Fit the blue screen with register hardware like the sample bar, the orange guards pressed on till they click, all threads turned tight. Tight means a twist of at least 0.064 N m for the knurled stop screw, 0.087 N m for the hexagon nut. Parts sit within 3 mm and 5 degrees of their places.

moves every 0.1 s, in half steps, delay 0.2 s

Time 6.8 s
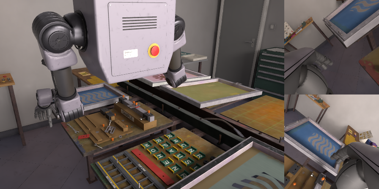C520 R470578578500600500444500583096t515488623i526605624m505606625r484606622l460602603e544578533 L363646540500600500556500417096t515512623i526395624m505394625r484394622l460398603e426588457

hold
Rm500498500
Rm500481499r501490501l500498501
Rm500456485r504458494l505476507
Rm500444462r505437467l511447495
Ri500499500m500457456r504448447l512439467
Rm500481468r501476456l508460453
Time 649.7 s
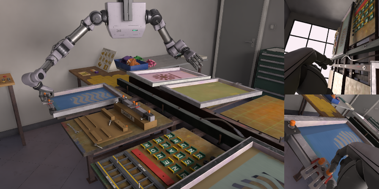C520 R333646616500600501559499581006t515530609i522559606m505543574r489540566l473537559e354564657 L594589624561574472513526596096t515512623i526395624m505394625r484394622l460398603e568577740

R510522505i500508508
R510524503
Ri500510509
hold
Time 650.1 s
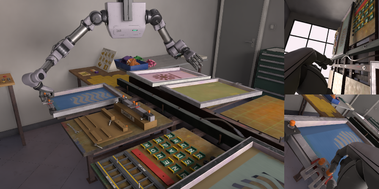C520 R333646616500600501559499581006t515530609i522559606m505543574r489540566l473537559e354565658 L594589624561574472513526596096t515512623i526395624m505394625r484394622l460398603e568577740

Ri501511510
Ri501512510
hold
R512528505i501512510
R512532505
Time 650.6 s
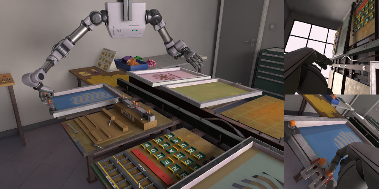C520 R333646616500600502559499581006t515530609i522559607m505543574r489540566l473537559e354565657 L594589624561574472513526596096t515512623i526395624m505394625r484394622l460398603e568577740

Ri501513510
hold
R514532505
Ri501513510
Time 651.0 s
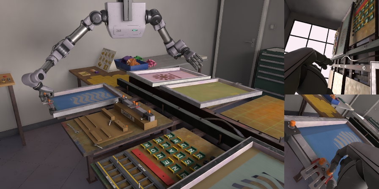C520 R333646616500600502559499581006t515530609i522560607m505543574r489540566l473537559e355565657 L594589624561574472513526596096t515512623i526395624m505394625r484394622l460398603e568577740

R512532505
R510524503
R506518501i501513510
R504512500
R502508500
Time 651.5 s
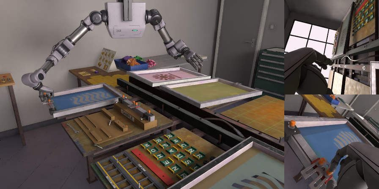C520 R333646616500600502559499581006t515530608i522560607m505543574r489540566l473537559e355565657 L594589624561574472513526596096t515512623i526395624m505394625r484394622l460398603e568577740

R502506500
R502504500
R502502502
R504500502i500508503
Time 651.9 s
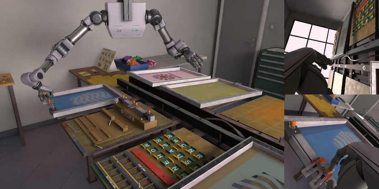C520 R332645615500600501559499581008t515530609i522564612m505543574r489540566l473537559e354564656 L594589624561574472513526596096t515512623i526395624m505394625r484394622l460398603e568577740

R504500504
Ri500505501
Ri500501500
Ri500499499
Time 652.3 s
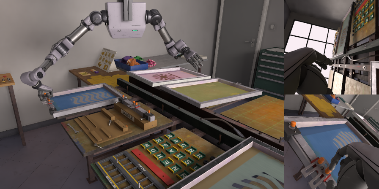C520 R332644614500600500559500581010t515530608i523568614m505543574r489540566l473537559e353563657 L594589624561574472513526596096t515512623i526395624m505394625r484394622l460398603e568577740

Ri500498498
R500506500i500497497
R500508500i499496497
R502508500i499495498
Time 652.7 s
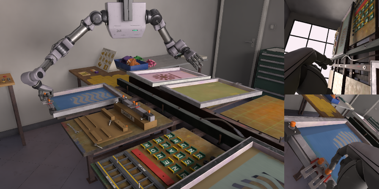C520 R332644615500600500559500580010t515530609i523568613m505543574r489540566l473537559e353563657 L595589624561574472513526596096t515512623i526395624m505394625r484394622l460398603e568577740

R502506500i499496499
R502508500i500496499
R504510500
R504510502
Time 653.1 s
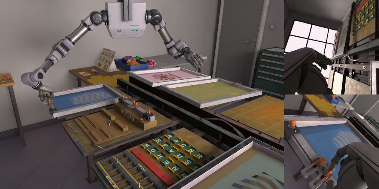C520 R332645615500600500559499580008t515530609i522563610m505543574r489540566l473537559e354564657 L595589624561574472513526596096t515512623i526395624m505394625r484394622l460398603e568577740

R504510500
R504512500
R504514500i500500502
R504514500i500500503
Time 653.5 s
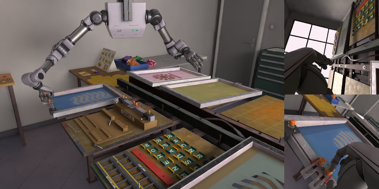C520 R333646615500600501559499580007t515530609i522561608m505543574r489540566l473537559e354564657 L594589624561574472513526596096t515512623i526395624m505394625r484394622l460398603e568577740

R506516501i500501504
R506518501i500501505
R506520501i500502505
R508522501i500503506
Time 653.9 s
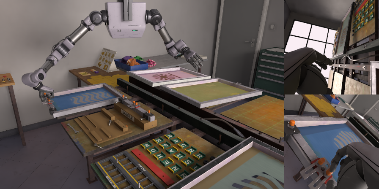C520 R333646616500600501559499580006t515530609i522560606m505543574r489540566l473537559e354565657 L594589624561574472513526596096t515512623i526395624m505394625r484394622l460398603e568577740

R508524501i500503507
R510526503i500504507
R510528503i500505508
R510530503i500506509
R510532501i500507510
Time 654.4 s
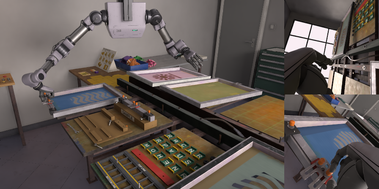C520 R333646616500600502559499581006t515530609i522559606m505543574r489540566l473537559e354565657 L594589624561574472513526596096t515512623i526395624m505394625r484394622l460398603e568577740

Ri500508510
Ri500509511
hold
hold
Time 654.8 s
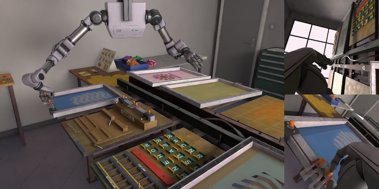C520 R333646616500600502559498581006t515530609i522559606m505543574r489540566l473537559e355565657 L594589624561574472513526596096t515512623i526395624m505394625r484394622l460398603e568577740

R508524501i500510510
R504516498
R502510496
R500506496
R500504496i500509507
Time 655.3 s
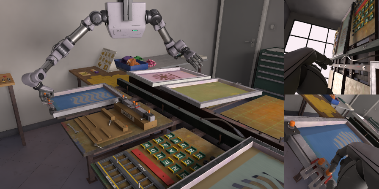C520 R333646615500600502559499581007t515530609i522561609m505543574r489540566l473537559e354565657 L594589624561574472513526596096t515512623i526395624m505394625r484394622l460398603e568577740

R498502498
R500500500
R502498502i500505503
Ri500503501
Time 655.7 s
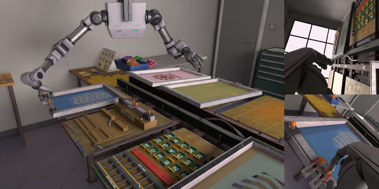C520 R332644614500600501559499580009t515530609i522565614m505543574r489540566l473537559e354564656 L594589624561574472513526596096t515512623i526395624m505394625r484394622l460398603e568577740

R502502502i500502499
Ri500500498
Ri500499498
Ri500496497
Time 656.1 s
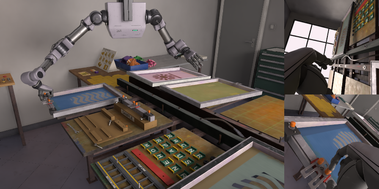C520 R332644615500600500559500580010t515530609i523567614m505543574r489540566l473537559e353563657 L595589624561574472513526596096t515512623i526395624m505394625r484394622l460398603e568577740

R500504500i500496497
R500510500
R502510500i500498499
R502508500
R502506502
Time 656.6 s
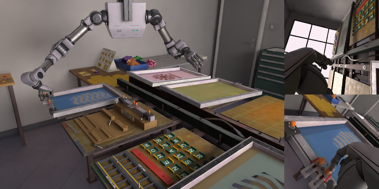C520 R332645615500600500559500580008t515530609i522563610m505543574r489540566l473537559e353564657 L595589624561574472513526596096t515512623i526395624m505394625r484394622l460398603e568577740

R502508502
R504510502
R504512502
R504514502
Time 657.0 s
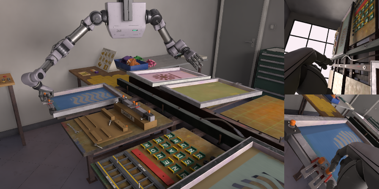C520 R333646615500600500559500580007t515530609i522561609m505543574r489540566l473537559e354564657 L594589624561574472513526596096t515512623i526395624m505394625r484394622l460398603e568577740

R506514503
R506516503i500502504
R506516503i500503504
R506518503i500504505
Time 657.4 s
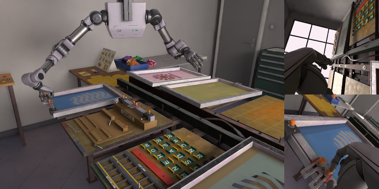C520 R333646615500600501559499580006t515530609i522560607m505543574r489540566l473537559e354565657 L594589624561574472513526596096t515512623i526395624m505394625r484394622l460398603e568577740

R508520503i500504506
R508522503i500505507
R510524505i500506507
R510526505i500507508
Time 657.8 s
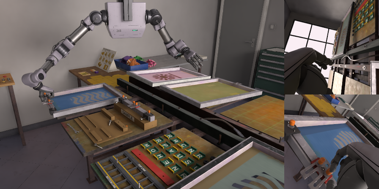C520 R333646616500600501559499581006t515530609i522559606m505543574r489540566l473537559e354565657 L594589624561574472513526596096t515512623i526395624m505394625r484394622l460398603e568577740

R510528505i500508509
R512530505i500509509
R512534505i500510510
R512536505i501511511
R514538505i501512511
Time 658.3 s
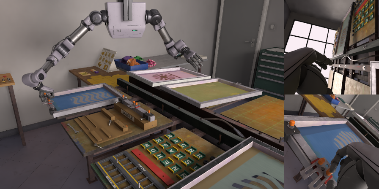C520 R333646616500600502559499581005t515530609i522559606m505543574r489540566l473537559e355565657 L594589624561574472513526596096t515512623i526395624m505394625r484394622l460398603e568577740

hold
hold
R510528503i501513511
R506516501
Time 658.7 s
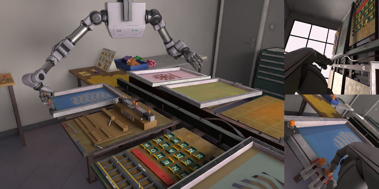C520 R333647616499600503559498581005t515530609i522558605m505543574r489540566l473537559e355565657 L594589624561574472513526596096t515512623i526395624m505394625r484394622l460398603e568577740

R502510498i501513511
R500506498i501513509
R500504498
R500502500
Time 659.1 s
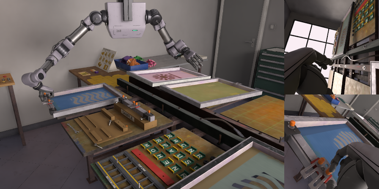C520 R333646615500600502559499581007t515530609i522561609m505543574r489540566l473537559e354565657 L594589624561574472513526596096t515512623i526395624m505394625r484394622l460398603e568577740

R500500502
R502498504
R502498504i500506502
Ri500503500
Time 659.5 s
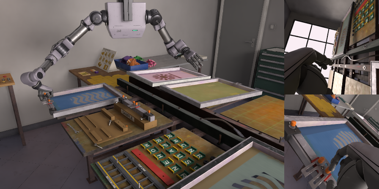C520 R332644614500600500559500581009t515530609i522565613m505543574r489540566l473537559e353564656 L594589624561574472513526596096t515512623i526395624m505394625r484394622l460398603e568577740

Ri500500499
Ri500498498
Ri499495497
R500498500t500499500i500496496
R500486500i500497497
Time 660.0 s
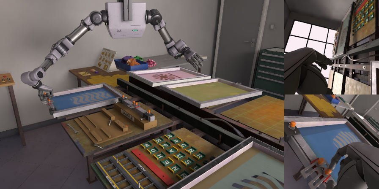C520 R332644615500600500559500580011t515530608i523569614m505543574r489540566l473537559e353563657 L595589624561574472513526596096t515512623i526395624m505394625r484394622l460398603e568577740

R500474500
R500480500
R500492500
hold
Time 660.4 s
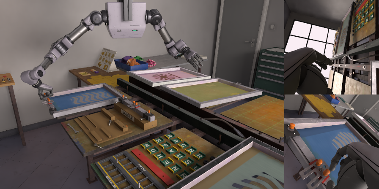C520 R332641615500600500559500581009t515529608i522565610m505543574r489540566l473537559e350561659 L595589624561574472513526596096t515512623i526395624m505394625r484394622l460398603e568577740

hold
B501500500
B504508500
B510521500
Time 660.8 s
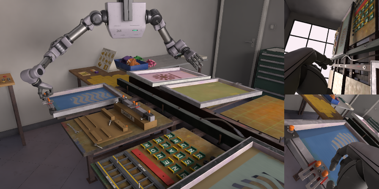C520 R332640615500600500559500580010t515529608i522565610m505543574r489540566l473537559e350560659 L595589624561574472513526596096t515512623i526395624m505394625r484394622l460398603e568577740

B516536500
B522546500
B524552500
B523550500
